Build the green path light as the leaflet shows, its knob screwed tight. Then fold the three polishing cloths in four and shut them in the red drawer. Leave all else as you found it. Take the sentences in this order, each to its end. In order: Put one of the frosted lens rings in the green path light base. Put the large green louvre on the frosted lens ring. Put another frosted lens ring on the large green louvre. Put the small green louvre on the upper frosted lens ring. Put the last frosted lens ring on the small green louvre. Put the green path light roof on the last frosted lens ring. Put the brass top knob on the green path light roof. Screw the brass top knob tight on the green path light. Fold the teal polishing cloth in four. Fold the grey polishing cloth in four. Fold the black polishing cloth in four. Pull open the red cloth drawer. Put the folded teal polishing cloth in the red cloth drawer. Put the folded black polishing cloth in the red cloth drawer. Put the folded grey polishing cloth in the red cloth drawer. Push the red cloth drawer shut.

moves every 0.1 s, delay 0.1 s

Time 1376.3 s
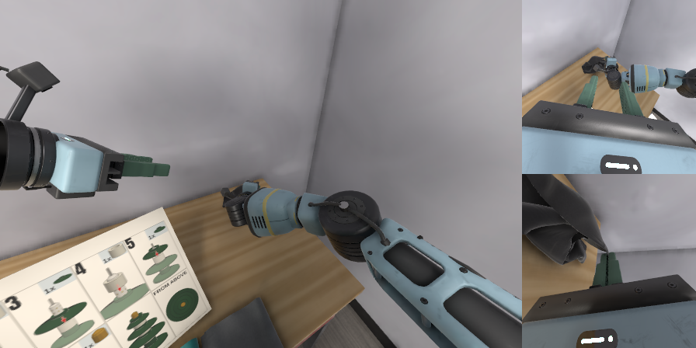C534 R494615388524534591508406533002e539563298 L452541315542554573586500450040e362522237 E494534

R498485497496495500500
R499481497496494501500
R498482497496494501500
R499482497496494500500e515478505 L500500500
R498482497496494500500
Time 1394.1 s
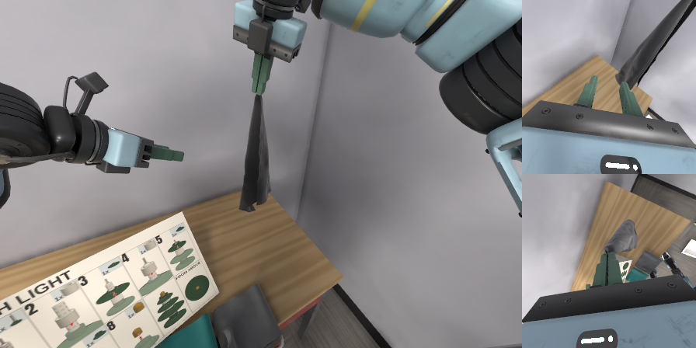C534 R496517350482592534588531464002e565503297 L450545334542554573586500450040e365549262 E494534

hold
hold
hold
hold
hold
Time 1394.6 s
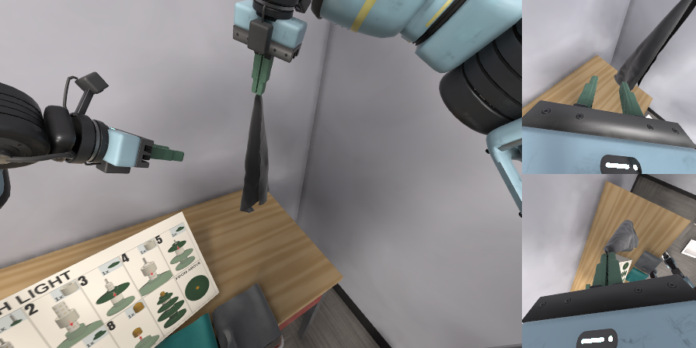C534 R496517350482592534588531464002e565503297 L450545334543554573586500450040e365549262 E494534

hold
hold
hold
hold
hold
hold
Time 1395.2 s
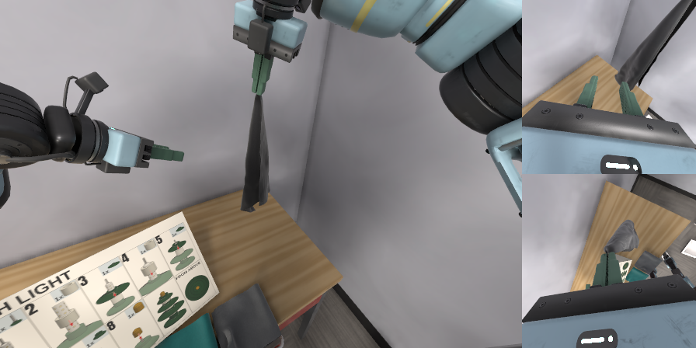C534 R496517350482592534588531464002e565503297 L450545334543554573586500450040e365549262 E494534

hold
hold
hold
hold
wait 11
Le498490496
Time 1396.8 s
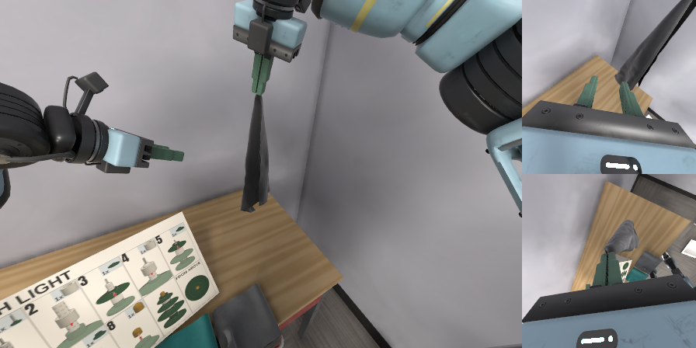C534 R496517350482592534588531464002e565503297 L450545334543554573586500450040e365549262 E494534

Le496482492
Le496480491
Le497480491
Le497481491
Le498481491
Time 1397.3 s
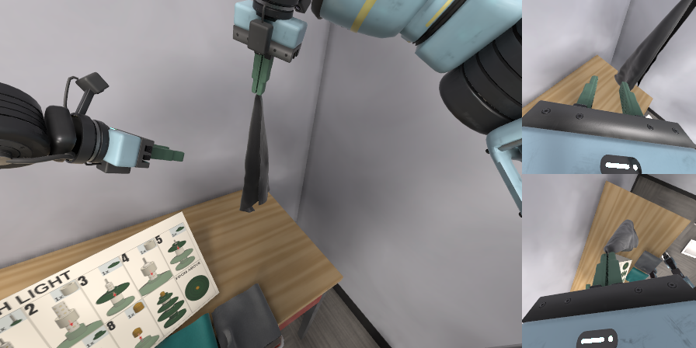C534 R496517350482592534588531464002e565503297 L450544334542554573586500450040e363539257 E494534

Le499482492
Le500482492
Le500482492
Le501481492
Le501484493
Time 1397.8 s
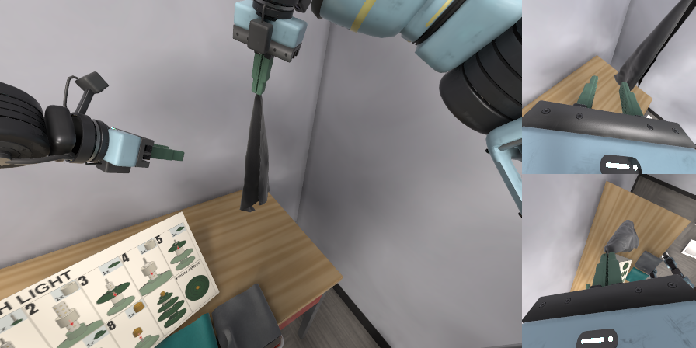C534 R496517350482592534588531464002e565503297 L450545334542554573586500450040e363529253 E494534

Le503482493
L500501500499500500500
L500501500
hold
hold
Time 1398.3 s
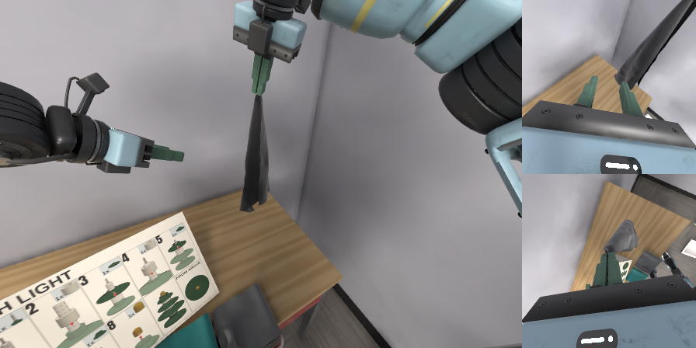C534 R496517350482592534588531464002e565503297 L450545334543554573586500450040e363525251 E494534

hold
L501500499501500500497
R503496501500501501500 L508503500501502499500
R505493503500503502500 L515506501502504498500
R507492504501503502500 L518507502502505498500
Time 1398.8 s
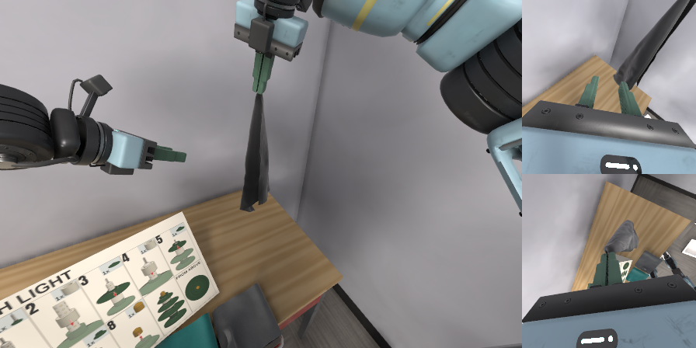C534 R497515351481592535587532463002e565503296 L453546334545552572585499447037e364526253 E494534

R507492504501503501500 L519507501502505498497
R507491503500503502500 L519507501502505498500e505499509
R506492503500503502500 L518508501502506498500
R506492503501503502500 L518507501503506498500
R507492504501503501500 L518507501503505498495
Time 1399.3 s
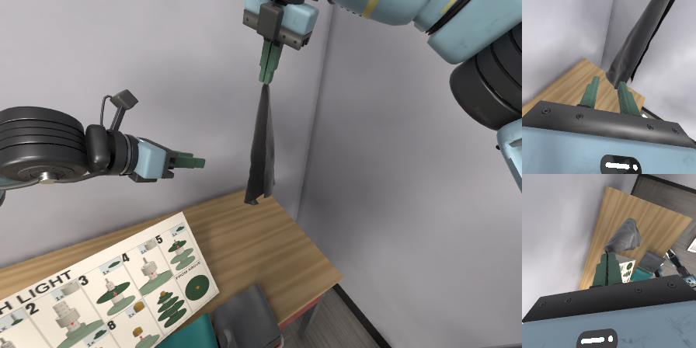C534 R500511353480591537584535459002e566501295 L464550335555547569579499439034e367527258 E494534

R507491504500503501500 L518507501502505498500
R506492503500503502500 L519507501502505498500
R506492503501503502500 L519507501502505498500
R507492503501502502500 L518507501502505498496
R507491503501502502500 L518507501503506498500
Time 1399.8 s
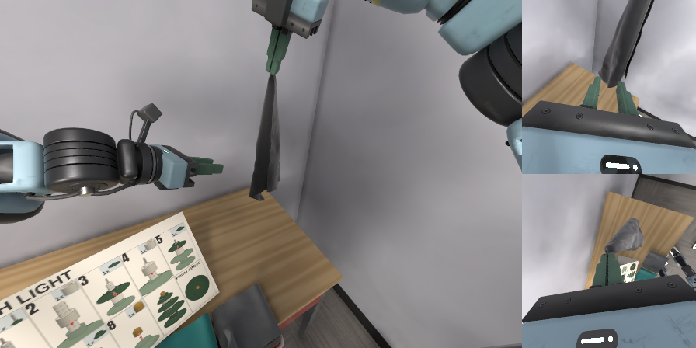C534 R504507355479590539581538455002e567500294 L474554335563543565573499431025e370530265 E494534

R507491503500503502500 L518508501503506498500e507505511
R506492503500503501500 L518507500502505498500
R506492503501503501500 L518507500502505498496
R506492504501503502500 L518507500502505498500
R507492504500503502500 L518507501502505498497
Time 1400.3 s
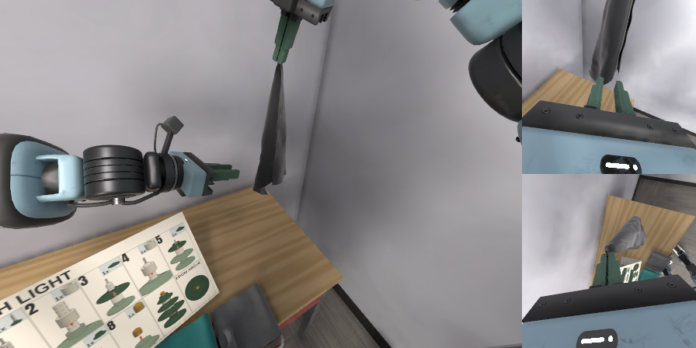C534 R508502356479589541577541451002e567498293 L484558335570538560565499424021e374534271 E494534

R507492504500503502500 L518507501502506498500
R506491503501503502500 L518507501502506498500
R506491503501503502500 L518507501503505498500
R506492503 L517507500503505498500e509509510
R504496502500501501500 L510504500
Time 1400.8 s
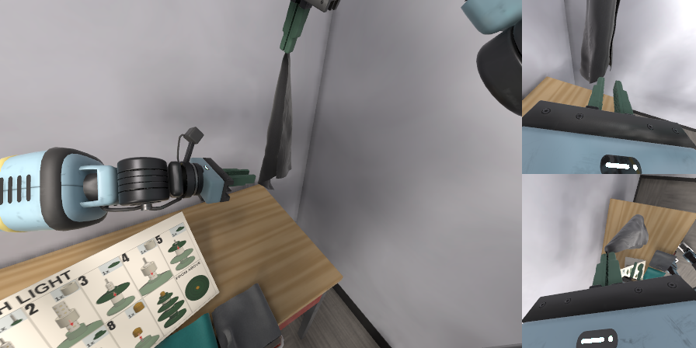C534 R511497358478588542573544448002e566497292 L494562336578532554557501418018e379540278 E494534

R501499501500501500500 L503501500500501499497
R500500500 L500500500500500499497
hold
hold
hold
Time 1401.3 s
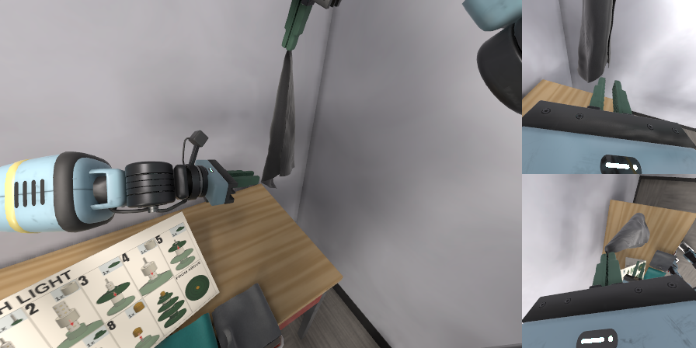C534 R511497358478588542573544447002e566497292 L495562336578531554556501417015e380540278 E494534

hold
hold
hold
hold
hold
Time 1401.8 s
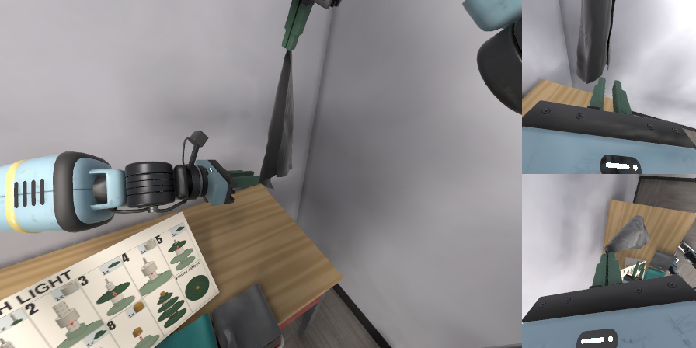C534 R511497358478588542573544447002e566497292 L495562336578531554556501417015e380540278 E494534

hold
hold
hold
hold
hold
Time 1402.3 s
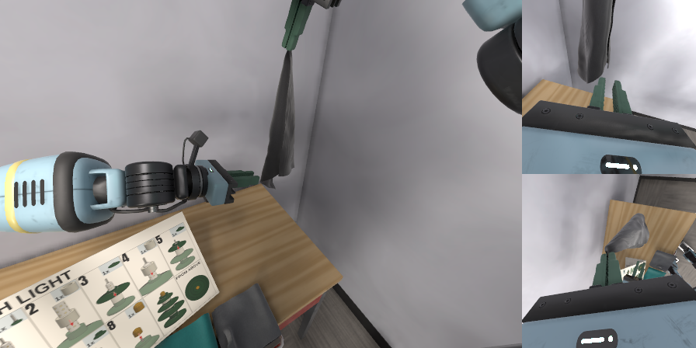C534 R511497358478588542573544447002e566497292 L495562336578531554556501417015e380540278 E494534

hold
hold
hold
hold
hold
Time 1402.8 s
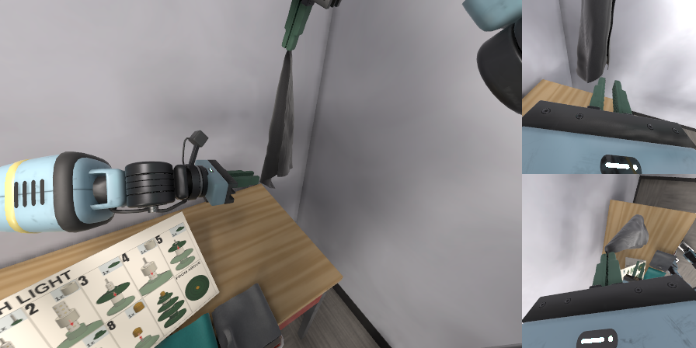C534 R511497358478588542573544447002e566497292 L495562336578531554556501417015e380540278 E494534

hold
hold
hold
hold
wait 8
L509503505
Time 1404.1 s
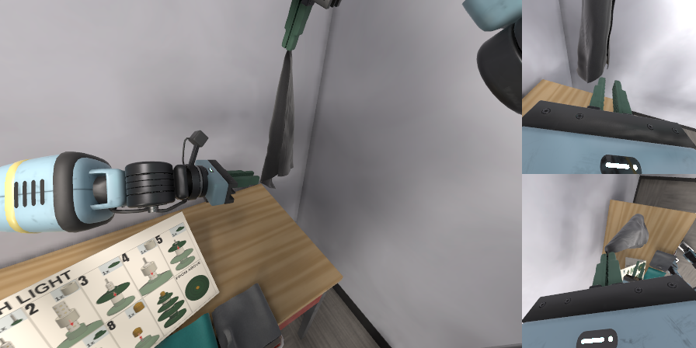C534 R511497358478588542573544447002e566497292 L495562336578531554556501417015e380540278 E494534

L519506510
L523508511
L522507511
L515505509e516502511
L509504507e511499507
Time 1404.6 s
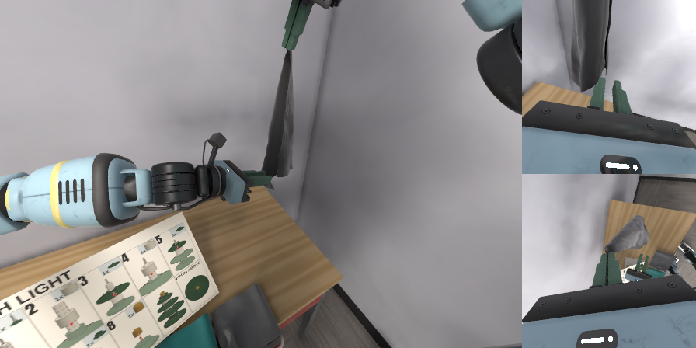C534 R511497358478588542573544447002e566497292 L504566341578531554556500417015e389544285 E494534

L507502506e508500505
L507503506e508503505
L505502505e506502504
L502502505e503500502
L501501504e502499501
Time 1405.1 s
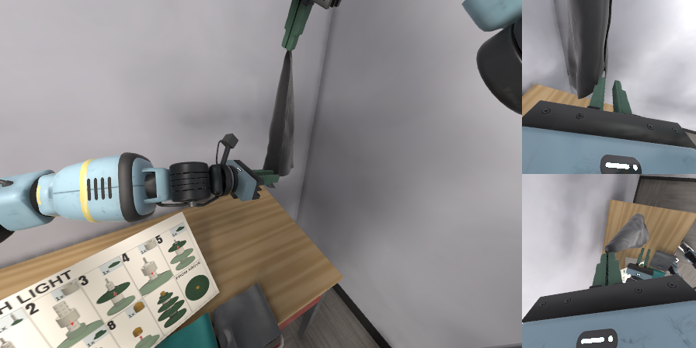C534 R511497358478588542573544447002e566497292 L508567344578531554556500417015e392545288 E494534

L501500504e502499501
L501501504e502500501
L500502504e502500501
L500500503e501499501
Le501500501
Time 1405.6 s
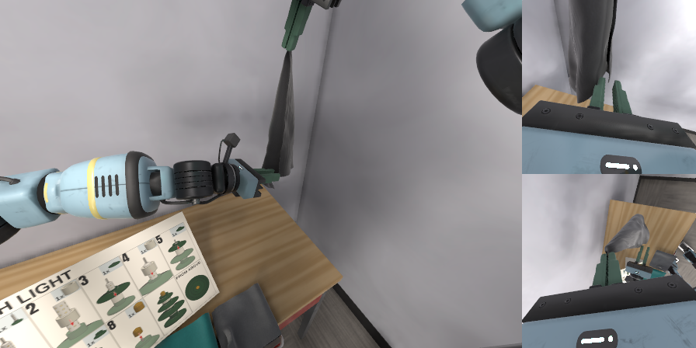C534 R511497358478588542573544447002e566497292 L508568346578531554556501417015e393544288 E494534

L500500500
hold
hold
hold
hold
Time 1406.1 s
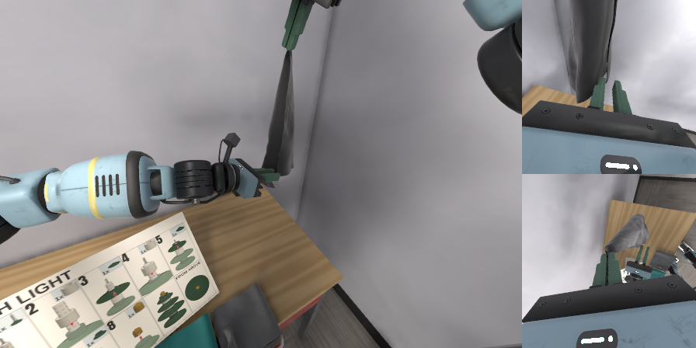C534 R511497358478588542573544447002e566497292 L508567346578531554556501417015e393544288 E494534

hold
hold
hold
hold
hold
hold
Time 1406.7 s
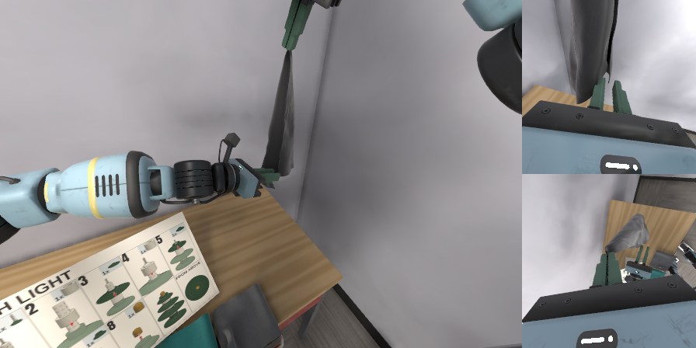C534 R511497358478588542573544447002e566497292 L508567346578531554556500417015e393544288 E494534

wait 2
L501502502
L503504504
L506505506
L508504506
L509503506
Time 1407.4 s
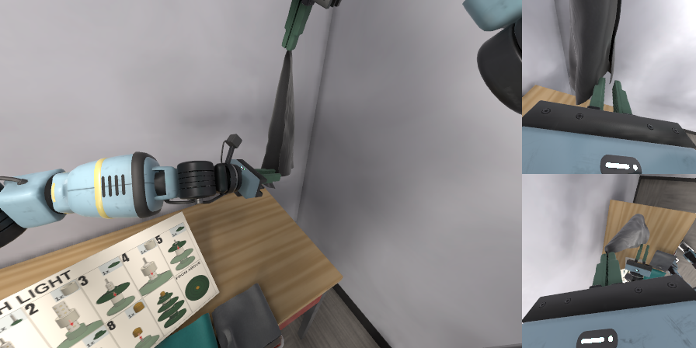C534 R511497358478588542573544447002e566497292 L510569348578531554556500417015e396546290 E494534

L509503506
L509504505
L507503505
L504502503
hold
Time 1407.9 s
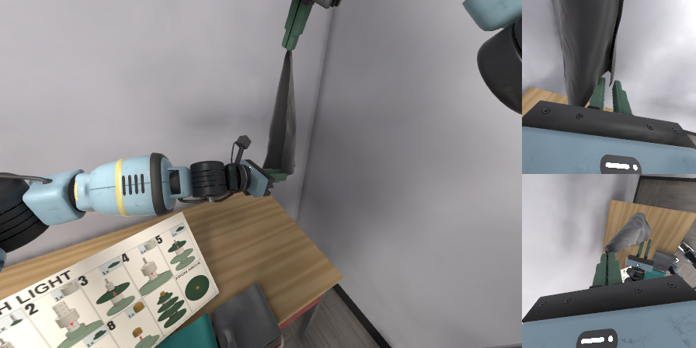C534 R511497358478588542573544447002e566497292 L515571351578531554556500417015e400547292 E494534

L500500500
hold
hold
hold
hold
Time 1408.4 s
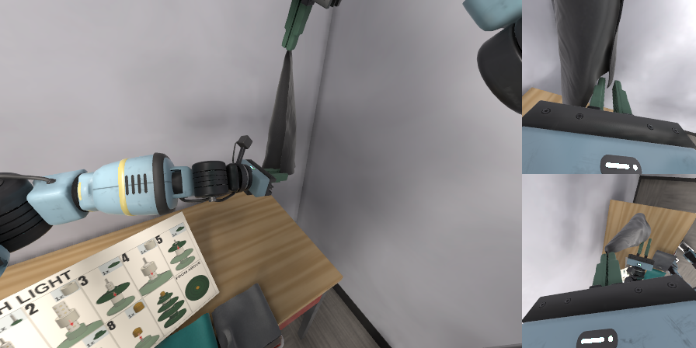C534 R511497358478588542573544447002e566497292 L515571351578531554556500417015e400547292 E494534

hold
L500500500500500500493
L500500500500500500485
hold
hold
hold
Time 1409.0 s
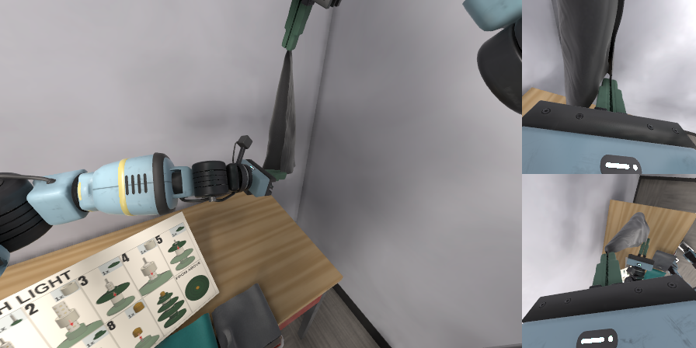C534 R511497358478588542573544447002e566497292 L515571351578531554556500417002e400547292 E494534

hold
hold
hold
hold
hold
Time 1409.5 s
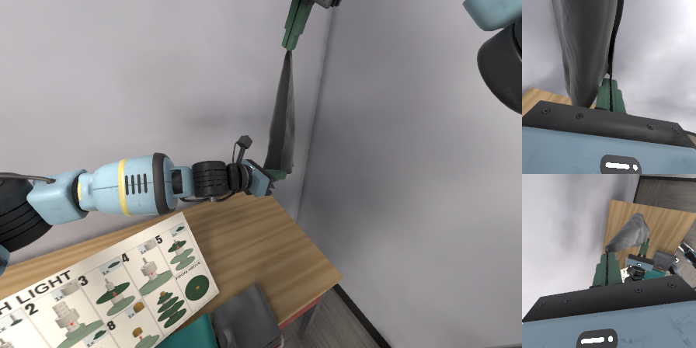C534 R511497358478588542573544447002e566497292 L515571351578531554556500417002e400547292 E494534

hold
hold
hold
hold
hold
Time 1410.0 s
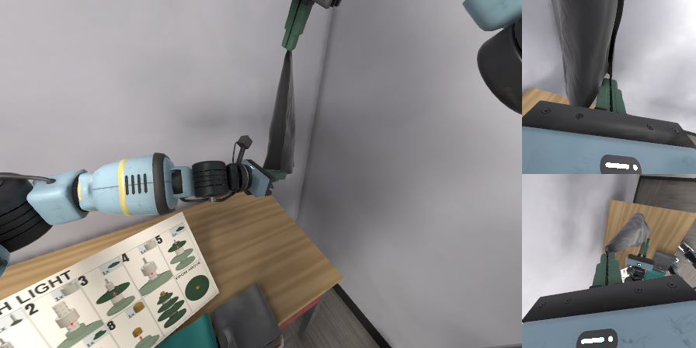C534 R511497358478588542573544447002e566497292 L515571351578531554556500417002e400547292 E494534

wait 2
R505506503499501502500 L498501499499500504500
R511511507498501503500 L495502499498499508500
R515513508497501503500 L494502499497498509500
R514513508497501503500 L494502499497499509500e504471497
R513513508497501503500 L493502498497499508500e505470497
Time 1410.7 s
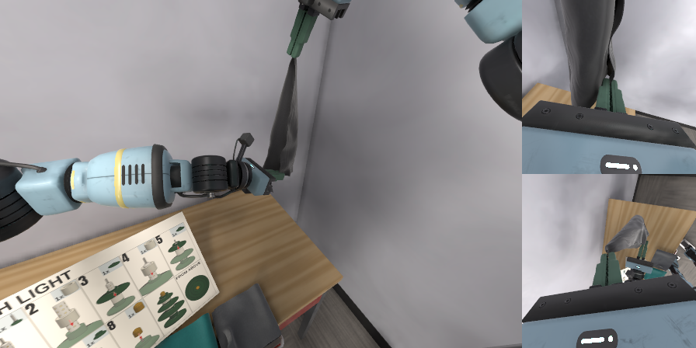C534 R516502361475588540571545445002e572500294 L512572351574541554558504418002e401537291 E494534

R513513507497501503500 L492501498497499508500
R513514508497501503500 L493503498497499509500
R514511508498501503500 L493500499498498509500
R514513507498501503500 L493501498498498509500
R513514507497501503500 L493502498498499509500
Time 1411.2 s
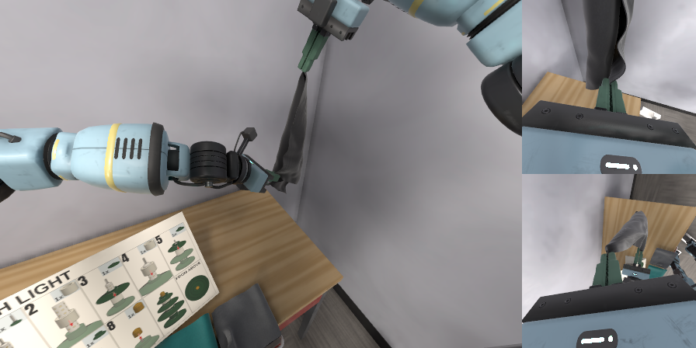C534 R523508365471589536567546442002e579506296 L509572350565554553559509420002e405523289 E494534

R512513507497501502500 L493502499498499508500e509480495
R511514507497501502500 L493502499497499508500e510482496
R510514506497501503500 L493501498497499509500e508484496
R511516507497502503500 L493503498497498509500e507489498
R511513506498502503500 L493500499498498508500e507489497
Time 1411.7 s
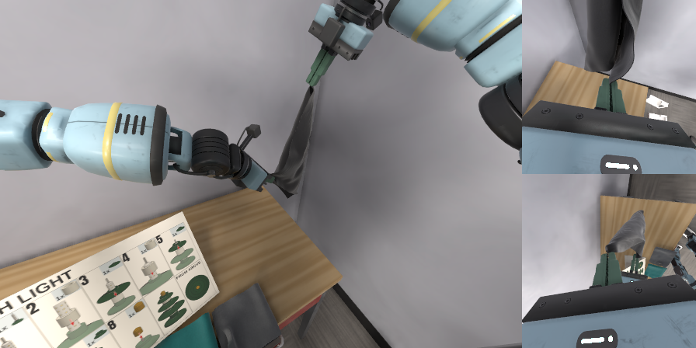C534 R530517369467589531564545438002e584511298 L505573349554566552558515420002e409515287 E494534

R510513506498501503500 L493501498498499508500
R510514506497501503500 L493501498498499509500
R511515506497501503500 L492503498497499509500
R511514506497501503500 L493501499498499508500
R510514506497501503500 L493501499498499508500
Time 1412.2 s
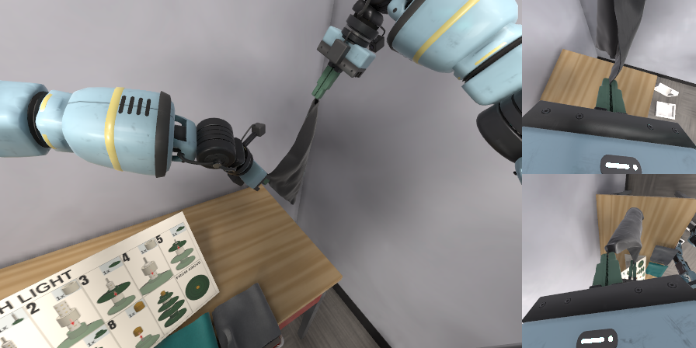C534 R536524372463588528560546434002e588516299 L501574348542576549557520421002e412511286 E494534

R508516504497501503500 L493501498498498509500
R507519503497501503500 L493501498497498509500
R506520503498501502500 L493501498497499509500
R505520503498501502500 L493501498498499508500
R505519503497501503500 L492501498498499508500
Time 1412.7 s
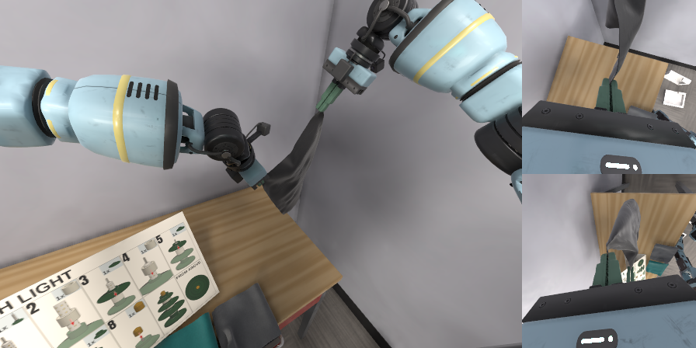C534 R540534374459588524556545431002e593523300 L497575347527584547555526421002e416508286 E494534

R505519502497501503500 L492502498498499509500
R506520502497501503500 L493501499498499509500
R506520503497501503500 L493501499498499508500
R505520503497501503500 L493501498497499508500
R505520502497502503500 L492501498497498509500e512494499
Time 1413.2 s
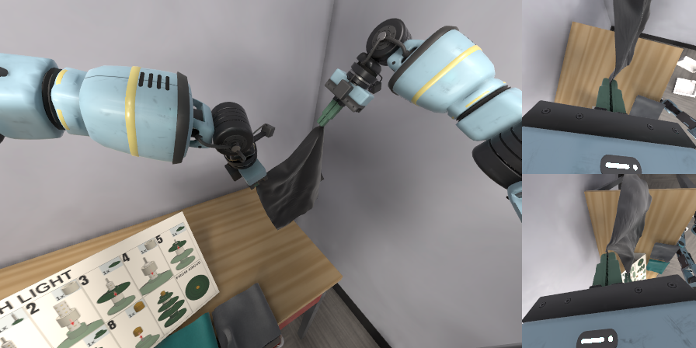C534 R542545376454587520553544427002e596529300 L493576346513589543552531421002e421506286 E494534

R503521501497501503500e509510499 L493501498498498509500e513494497
R501523500497501503500 L494501498498499509500e511496499
R501521499498501503500 L492499499498499508500
R500523499498501503500 L492501498497499508500
R500525500497501503500 L492503498497499509500
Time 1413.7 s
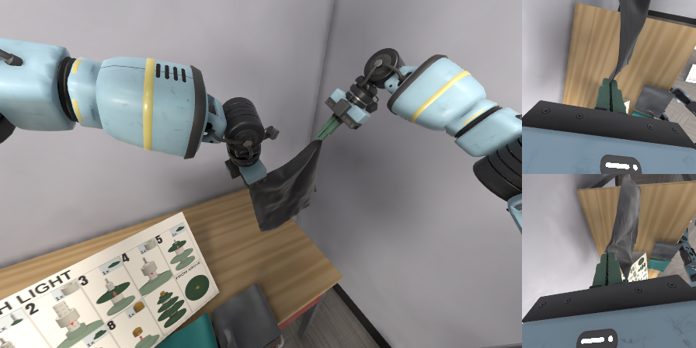C534 R544557376450585517549544424002e601536299 L489576345497592539549535420002e427504286 E494534

R500523500497501502500 L493501498498499509500
R500523499497501502500 L493500498498499508500
R500523499497501503500 L493500498498499508500
R500523499497501503500 L493501498498499509500
R500521500498501503500 L493501499498498508500
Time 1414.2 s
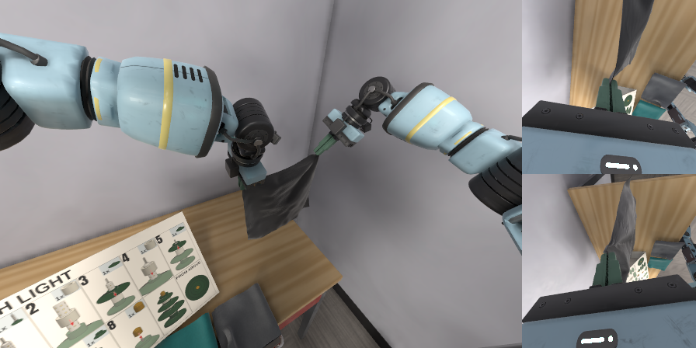C534 R544570376446583513545542421002e603543299 L485576344482592535545539420002e432504286 E494534

R501513500499501502500 L496500499499499505500
R500504500
hold
hold
hold
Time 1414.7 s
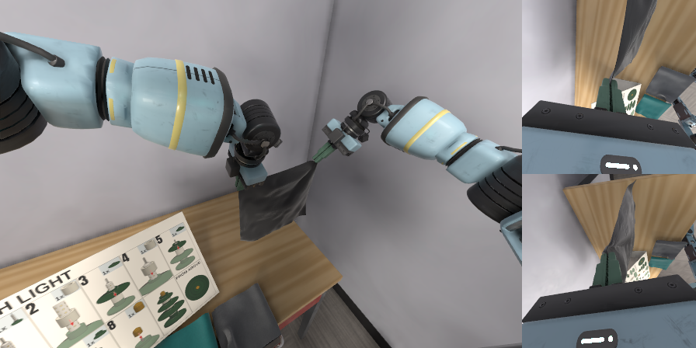C534 R544574375444582512543542420002e604545299 L483576344476591533543541420002e434504286 E494534

hold
hold
hold
hold
hold
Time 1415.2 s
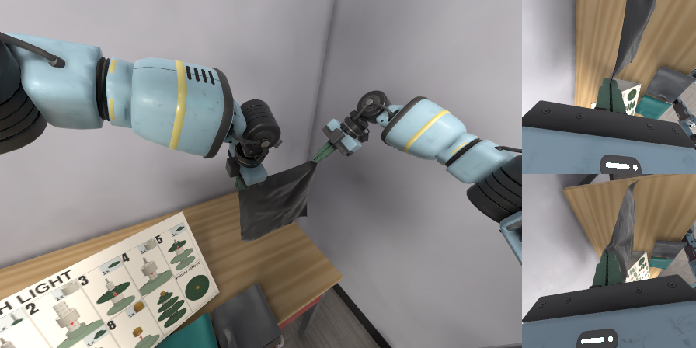C534 R544574375444582512543542420002e604545299 L483576344476591533543541420002e434504286 E494534

hold
hold
hold
hold
hold
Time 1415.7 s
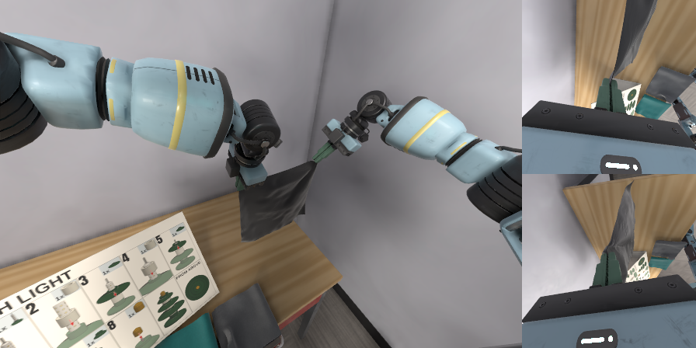C534 R544574375444582512543542420002e604545299 L483576344476591533543541420002e434504286 E494534

hold
hold
hold
hold
hold
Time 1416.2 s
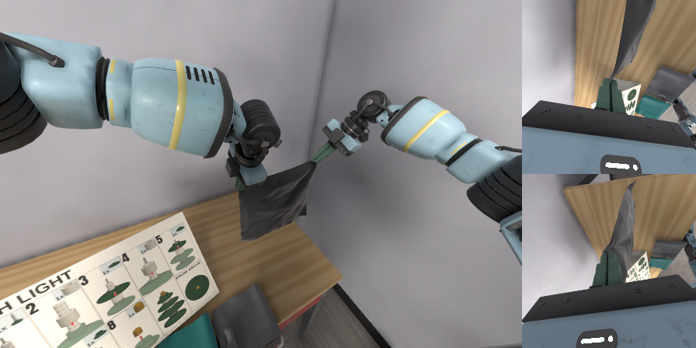C534 R544574375444582512543542420002e604545299 L483576344476591533543541420002e434504286 E494534

hold
hold
hold
hold
hold
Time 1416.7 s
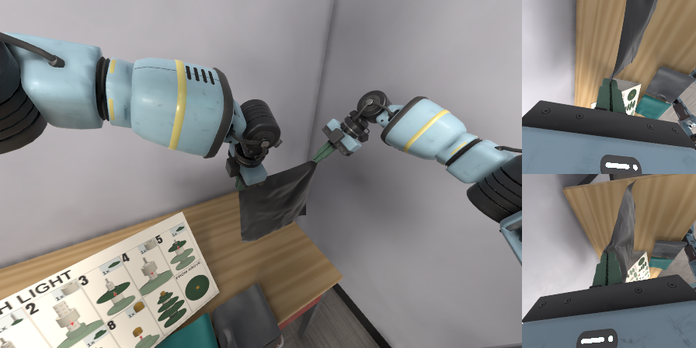C534 R544574375444582512543542420002e604545299 L483576344476591533543541420002e434504286 E494534

hold
hold
R501509501 L500509501
R502518503499500499500 L500519503
R503523504 L500523504
R503520503 L501521503500500500500
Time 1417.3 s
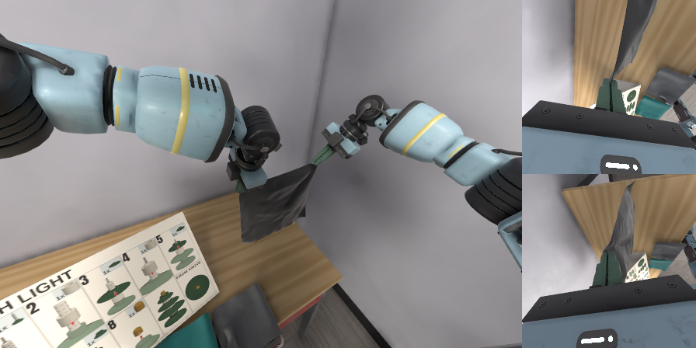C534 R544579376444582511544540420002e603547299 L483582345476591533543541420002e435507288 E494534

R505518496 L503519496
R507516490499501500500 L506516489499500499500
R508515487 L507514486
R508514487499500500500 L507515486e506500500
R508515487 L506515487
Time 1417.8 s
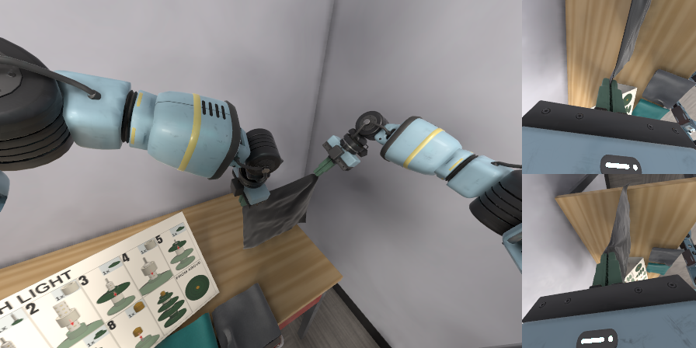C534 R547589372445583511543540419002e609552295 L486591341477592532544539419002e437509289 E494534

R508515487499500499500 L507514486499500500500
R509512484498500499500 L509512483
R511510480 L510510480499500499500
R512509479499500499500 L511509479498500499500
R512509479498500499500 L512509479
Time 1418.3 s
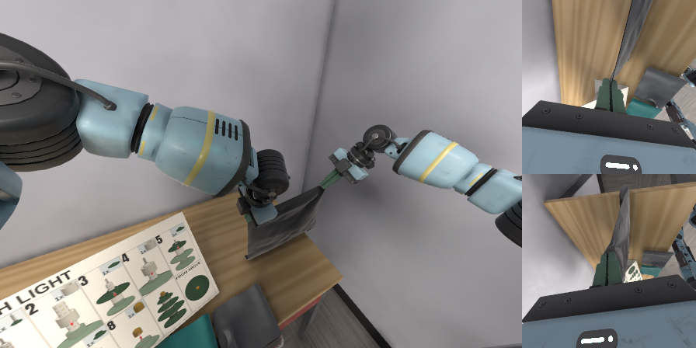C534 R553596363446583509544537418002e618554288 L491598331478593531544538419002e440510289 E494534

R511510479 L511510479498500500500
R512510479498500499500 L511510479498500499500
R512509479 L511509479
R511509479498500499500 L511509479499500499500
R512511479498500499500 L512511478498500499500e511501499
